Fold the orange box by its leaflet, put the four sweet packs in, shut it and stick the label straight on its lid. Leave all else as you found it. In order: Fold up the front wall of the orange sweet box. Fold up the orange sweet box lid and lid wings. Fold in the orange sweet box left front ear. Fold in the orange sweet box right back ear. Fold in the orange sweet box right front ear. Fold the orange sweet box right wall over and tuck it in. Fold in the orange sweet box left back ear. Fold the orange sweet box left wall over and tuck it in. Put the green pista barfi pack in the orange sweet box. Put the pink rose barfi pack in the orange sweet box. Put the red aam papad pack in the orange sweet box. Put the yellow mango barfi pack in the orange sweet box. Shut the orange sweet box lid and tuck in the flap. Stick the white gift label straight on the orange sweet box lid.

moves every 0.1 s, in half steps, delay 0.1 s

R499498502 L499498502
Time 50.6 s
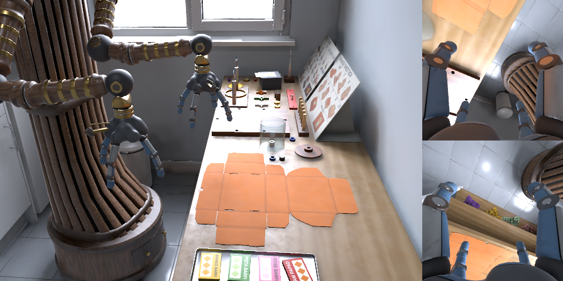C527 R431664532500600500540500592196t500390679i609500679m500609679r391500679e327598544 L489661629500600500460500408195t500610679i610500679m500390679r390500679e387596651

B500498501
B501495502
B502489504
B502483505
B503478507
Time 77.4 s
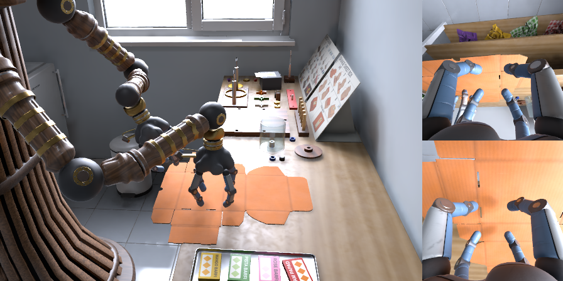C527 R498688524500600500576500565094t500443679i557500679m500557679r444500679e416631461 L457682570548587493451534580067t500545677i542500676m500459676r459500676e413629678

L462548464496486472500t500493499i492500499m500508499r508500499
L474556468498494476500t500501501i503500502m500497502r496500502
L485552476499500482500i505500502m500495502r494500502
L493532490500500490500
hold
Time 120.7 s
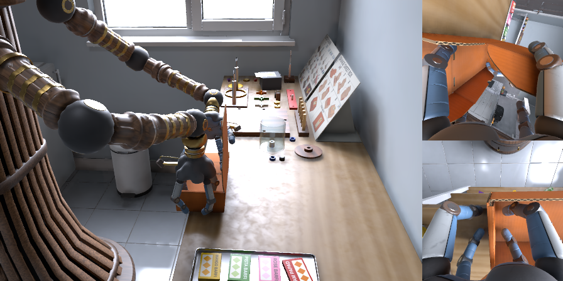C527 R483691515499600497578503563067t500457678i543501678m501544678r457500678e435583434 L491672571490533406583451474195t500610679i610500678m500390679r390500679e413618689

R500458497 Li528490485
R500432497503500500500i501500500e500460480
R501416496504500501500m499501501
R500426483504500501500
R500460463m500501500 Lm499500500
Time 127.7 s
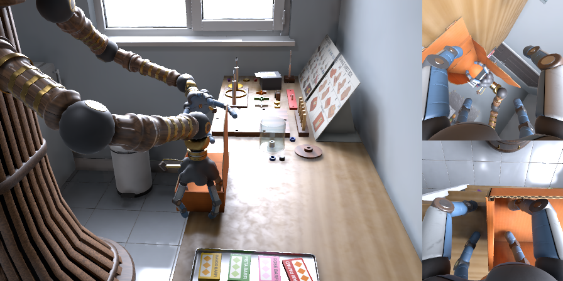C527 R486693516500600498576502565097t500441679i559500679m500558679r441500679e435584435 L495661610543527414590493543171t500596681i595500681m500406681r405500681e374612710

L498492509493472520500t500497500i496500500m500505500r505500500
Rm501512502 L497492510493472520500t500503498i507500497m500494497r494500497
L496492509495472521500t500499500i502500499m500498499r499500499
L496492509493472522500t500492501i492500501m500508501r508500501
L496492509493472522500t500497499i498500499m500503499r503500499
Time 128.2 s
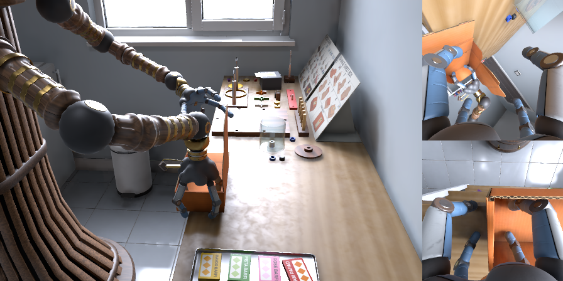C527 R486693516500600498576502565097t500441679i559500679m500558679r441500679e435584435 L495659613558531424577512563171t500595679i597500680m500405679r405500679e371603716

L494490508495474524500t500500499i498500499r501500499
L492490507495474524500t500499500i499500500m500501500r502500500
Ri502504501 L489490504495474524500t500489501i485500501m500515501r515500501
L488488503497474525500t500498500i497500500m500503500r503500500
Rm501513502 L488488503497476525500i503500499
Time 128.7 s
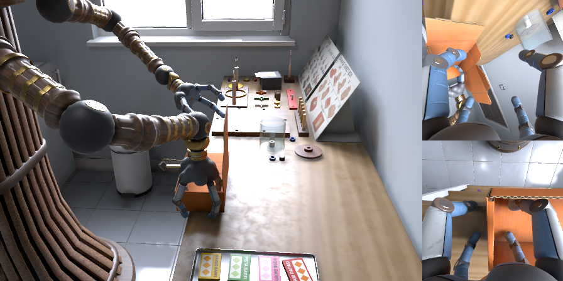C527 R486693516499600498576502565097t500441679i559500679m500558678r441500679e435584435 L493657616568543440550533580148t500585680i584500680m500417680r418500680e384576725

L487490500498478523500t500498500i497500500m500503500r504500500
Rm501513503 L484490498499478524500t500501499i501500499m500500499r500500499
L485492496502480524500t500496499i497500499m500502499r501500499
Ri502504502 L488496496502484521500t500498500i501500500r500500499
Rm501514503 L489498494501486518500t500492500i492500500m500509500r510500500
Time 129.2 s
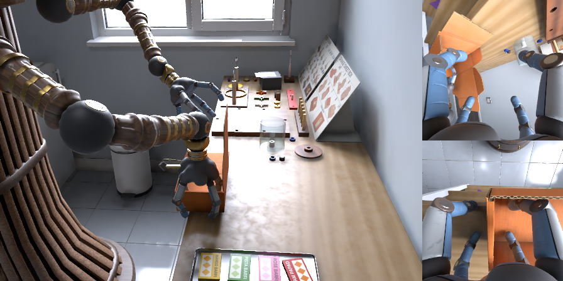C527 R486693516500600498576502565097t500441679i559500679m500558679r441500679e435584435 L490656617567558454524542587149t500585679i586500679m500417679r417500679e400556723

L491500496501486516500t500497500i496500500m500503500r503500500
L495504494501488516500t500497500i496500499m500503500r503500500
L498508493501488518500t500498500i497500500m500501500
Ri502503501 L499508492503486520500i495500500m500504500r503500500
L500510490503482522500t500497500i495500500r504500500
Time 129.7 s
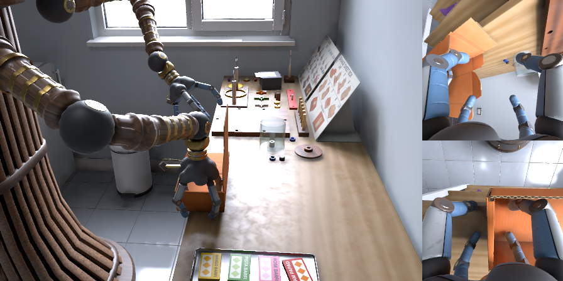C527 R486693516500600498576502565100t500441679i559501679m500561679r441500679e435584435 L488658616562569463505544590138t500579679i579500679m500422679r422500679e413546718

Rm501510502 L502510491505482526500t500496500i495500500m500505500r505500500
L504512491507480528500t500496500i496500500r504500500
Rm501506501 L506512489507480528500t500496500i495500500m500505500r505500500
Rm501504501 L506514489507480530500t500495500i496500500e574450438
Rm501502501 L506514492507480530500t500495500i495500500m500505500r504500500e559474444
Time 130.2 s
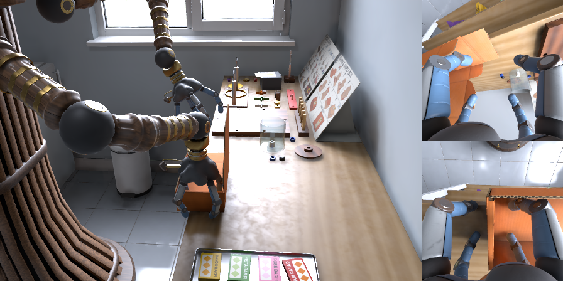C527 R486693516500600498576501565105t500441679i559500679m500566679r441500679e435584435 L489662614547585477476537590125t500573679i572500679m500429679r429500679e432532704

Ri502502500m501500501 L506512492509480529500t500495500r503500500e549488454
Rm501499501 L506512492510480530500t500496500i493500500m500507500r507500500e544496461
Rm501497501 L506512492509480532500t500488499i482500498m500518498r519500498e546496455
Rm501496501 L504514491509480532500t500497500i497500500m500503500r503500500e543510455
Rm501495501 L506512492510482530500t500495500i495500500m500504500r504500500e541508458
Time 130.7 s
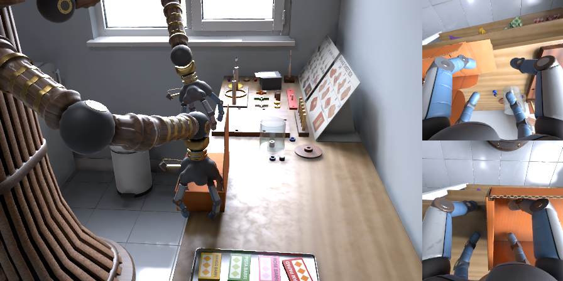C527 R486693516501600498576501565104t500441679i559500678m500565679r441500679e435584435 L491666613524597492451519585101t500562678i558500678m500442678r442500678e444531693

Rm501494501 L503512492510482530500t500500501i504500501m500495501r495500501
Rm501493501 L505510494510480530500
Rm501492501 L505512494506480529500t500498500i501500500m501500500r500500501
Ri501504501m501491501 L511522488488488519500t500497499i495500499m500505499r505500499
Rm501490500 L516536485472496507500t500498500i498500500m500501500r502500500
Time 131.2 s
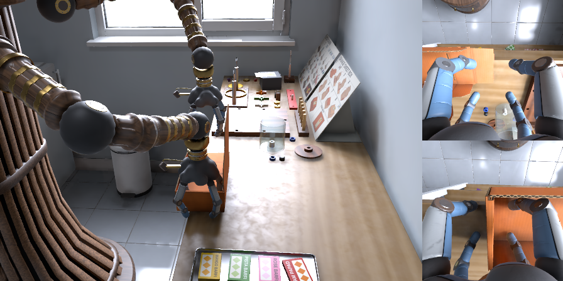C527 R487693516501600498576500565103t500441679i560500678m501564680r441500679e435584435 L492671611500600496435503576101t500560679i560500679m500440678r440500679e451536685

Rm500489500 L522542487466500499500t500497500i497500500m500503500r504500500e471574543
Rm500488500e515506521 L525542486464500498500t500491498i489500498m500511498r512500498
Ri501503502m501488500 L532542481464498498500t500496500i497500500m500504500r503500500
Rm501487499 L543544475467498498500t500494499i492500499m500508499r508500499
L552540467477500498500t500502501i503500501m500497501r497500501
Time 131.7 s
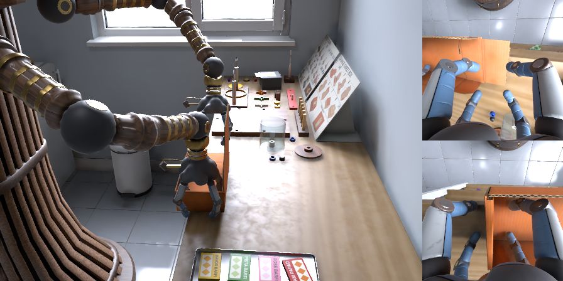C527 R487693516501600498576500565100t500441679i559501679m500561680r441500679e435584435 L499681606499595467435524572087t500554678i553500678m500447678r448500678e445553694

Ri501501501 L560526460488500499500
L539520454e528536459
Ri502500501m500496500 L509516454e525516466
Rm500498500 L494510471r499500500e514506481
Ri502500501m499499500
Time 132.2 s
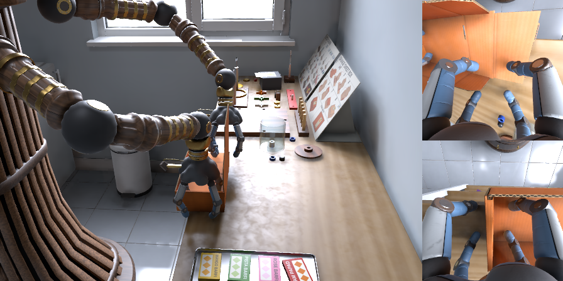C527 R486693516499600498576502565092t500441679i558502679m501553678r441500679e435584435 L509688595499592460435530570091t500555679i555500679m500445678r446500679e447569688

Ri502499501m499500500
Ri502499502m499501501
Ri502498502m499502501 L498498499
Ri503498502m499503501 L485498504
Ri503497502m499504501 L471498509500502497500
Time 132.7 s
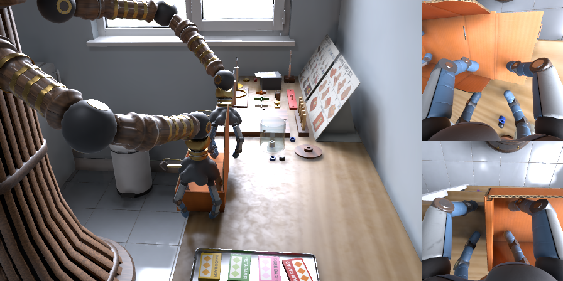C527 R486693516499600498576502565093t500441679i558502678m500554678r441500679e435584436 L509688595499592460435530569091t500555679i555500679m500445678r445500679e448569687

Rm499505502 L462496507499500494500
Rm499506502 L460496497499496492500e491480516
Ri503496502m499507502 L458496489499496492500
L460496483499496492500m501501500
Ri504495502m499508502 L462498477499498494500
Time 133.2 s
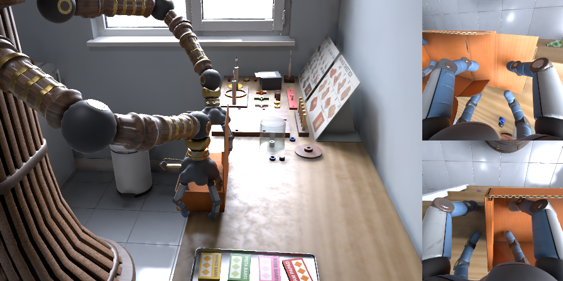C527 R486693516499600498576502564093t500441679i558502679m501554678r441500679e435584436 L499688595506591459435535568092t500555679i555500679m498444679r445500679e444564693

Rm498509502 L465498474m503501500
Ri504494502m498510502 L472498467502502501500
Rm498511502 L477498461502504504500e522504474
Ri505494502m498511502 L482500457501504506500m505500501e528500469
Rm499511502 L489502454501504506500e529508464
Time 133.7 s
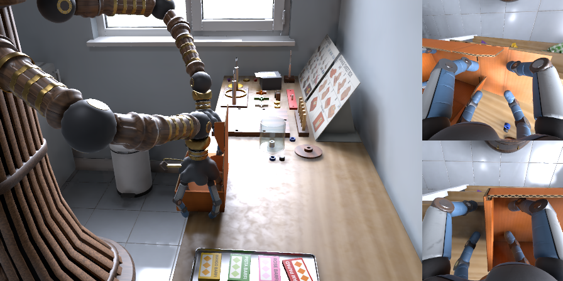C527 R486693517499600498576502564096t500441679i558501679m500557678r441500679e435584436 L491688587506591458434535567089t500555679i555500679m498447678r445500679e447563690

Ri505494502m499511503 L496500455504506505500m505498501
L503500460504506505500
L504498495m504497500
Rm501508502 L503492537m504496500
Ri504498501m501508502 L499488562m502496500e474486535
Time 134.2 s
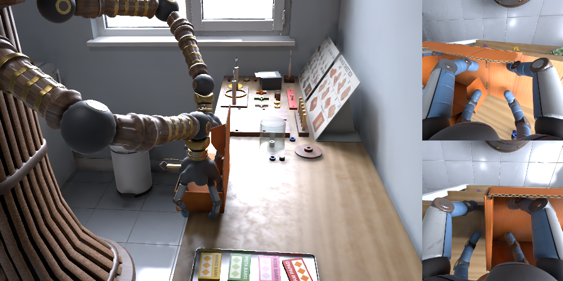C527 R486693516500600498576501564099t500441679i560498679m498560679r441500679e435584435 L491688582502591459435532569089t500555679i555500679m502447679r445500679e450565686

Rm501508502 L496486566502500501500m501496500e470484537
Ri503499501m502507502 L488484563504494505500m498499500e475480531
L479482559507488508500m497501500
L466484552511484508500
Ri503500501 L458488543516480509500
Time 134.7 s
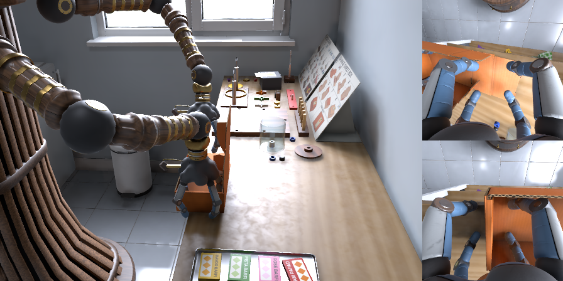C527 R486693516500600498577501564099t500441679i560498679m499560679r441500679e435584435 L486683601501593464428526565092t500555679i555500679m501444679r445500679e441556698

Rm503506501 L448502523520478507500
Ri502501501 L442518501524478505500
L457530481525482503500
L477538471523484502500e551528441
Ri502501501m504505502 L505526476514490501500e541518451
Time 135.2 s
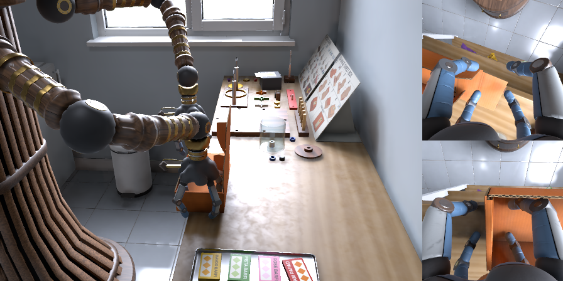C527 R486693516500600498577501564100t500441679i560499679m499561679r441500679e435584435 L475688603502598481417512554091t500555679i555500679m500444679r445500679e445553694

Rm504504502 L530508490504498501500
Ri501502501 L540498493497500500500
Rm504504502 L541498485490500500500
Ri500503501 L535498479484502498500
L533494472480504497500
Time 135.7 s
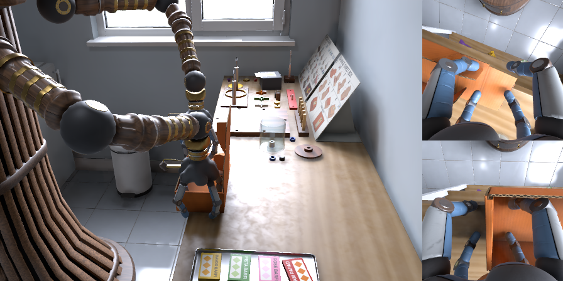C527 R486693516500600498576501564099t500441679i560498679m499560679r441500679e435584435 L484690599501598481415511552091t500555679i555501679m500444679r445500679e450556687

Rm504503501 L528492469478508496500e491520508
Ri499504501 L525492466478514496500i500497500
Rm505503501 L519492467482522494500
Rm505502502 L514494468487528490500i502496501
L507496463491526488500
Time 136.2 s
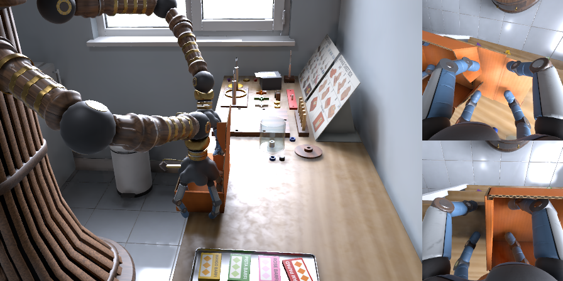C527 R486693516500600498576501564099t500441679i560499679m499560679r441500679e435584435 L491688589501593462427526563091t500555679i553501679m500445679r445500679e448563689

Ri499505502m506502502 L502498457494520491500e513516480
Ri498505501 L497498453499512492500e525504466
Rm506502501 L495498449505504494500i504499500e531494461
L495500446511500496500e541494445
Ri499503501m507502501 L493502445515500496500i505499500m502497500e546490435
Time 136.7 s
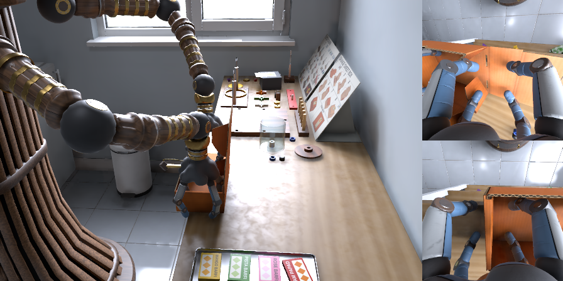C527 R486693516500600498576501564099t500441679i559501679m499559679r441500679e435583435 L492688578503593463435530570088t500555679i554498679m498448679r445500679e453563682

L492504447521500495500m503496500e550490423
L493504455522498497500i503501500m503495500e546486425
Rm504501501 L496494495511500498500
Ri499502501 L499482542494500501500m500496500
Rm502500501 L499460569488500503500i501502500
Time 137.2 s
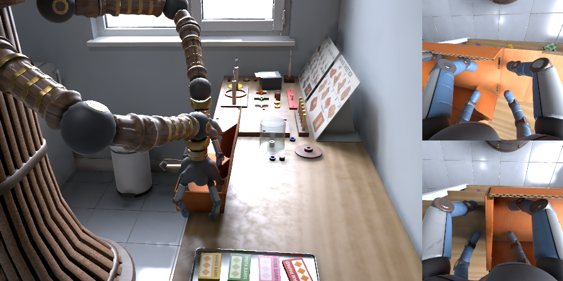C527 R486693516500600499576501565100t500441679i559502679m503560679r441500679e435583435 L491687573505596471436525572091t500555679i557498679m504444679r445500679e458560674

Ri499501501 L500442574489500502500i500503500m496498500e454460575
Ri499500501m502499501 L501444556494496491500e464452555
Ri499500501m502499501 L499460534501492478500i499501500m497499500e470472540
L497478518504490471500i498500500m499501500e461526546
Ri500499500 L498490513504490468500m500502500e447574555
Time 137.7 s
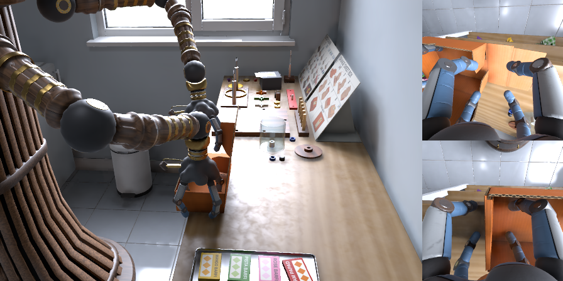C527 R486693516500600498576501564099t500441679i558501679m501560679r441500679e435583436 L491675586519593468437536569093t500555679i556500679m499443679r445500679e447554691

Rm501499501 L500494513503488465500
L503492512505488464500
Ri500499501 L512494507503490472500m500501500
L523498499
Ri500499501m501499501 L531500495
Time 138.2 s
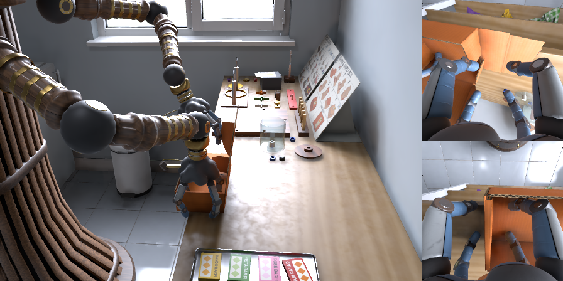C527 R486693516500600498576501564098t500441679i558501679m501559679r441500679e435584435 L494674589544586473443550565091t500555679i555500679m500445679r445500679e437571699

L534500495
Ri500498501m500499501 L534498495
L534498495
Ri501498501 L524498495m499496501e515492486
Lm499495501e509494492
